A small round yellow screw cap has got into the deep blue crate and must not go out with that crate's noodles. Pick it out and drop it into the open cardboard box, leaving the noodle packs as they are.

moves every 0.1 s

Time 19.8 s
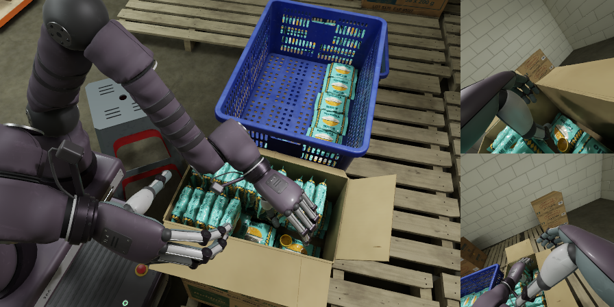C555 R486620314558553562571504430114t515476637i521609641m504609641r487610636l472611618e347570311 L533687331532591473435542563065t515495639i520406641m504424641r488420636l473417621e438582377

Li501501500
Li500503500
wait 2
L499489500t500504500i500509500m500493499r500497500l500497500e494496502
L498478500
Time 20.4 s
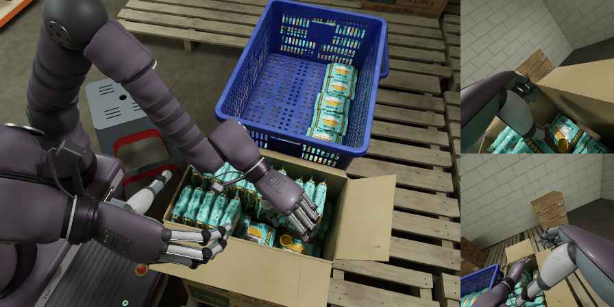C555 R486620314558553562571504430114t515476637i521609641m504609641r487610636l472611618e347570311 L534686331532591473434542563065t515497639i521414641m504420641r488418636l473416621e438582377

L497465501
L495457502
L492449504
L488444505
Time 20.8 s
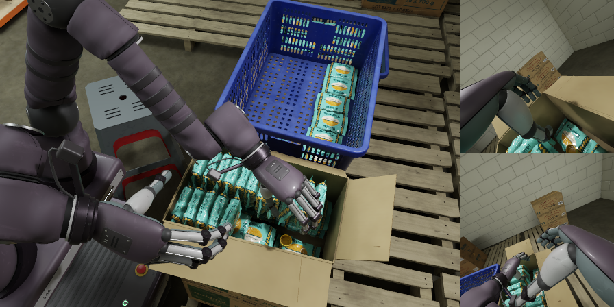C555 R486620314558553562572504430114t515476637i521609641m504609641r487610636l472611618e347570311 L532673332532591473435542563067t515499639i521417641m504417641r488417636l473414621e431577384

L485444506
L483448507
L483456506
L485465505
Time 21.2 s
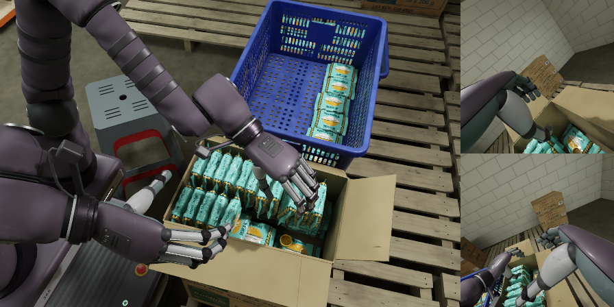C555 R486620314558553562572504430114t515476637i521609641m504609641r487610636l472611618e347570311 L528658334533591473434542563067t515499639i521417641m504417641r488417636l473414621e421573399

L489477503
L494487502
hold
hold
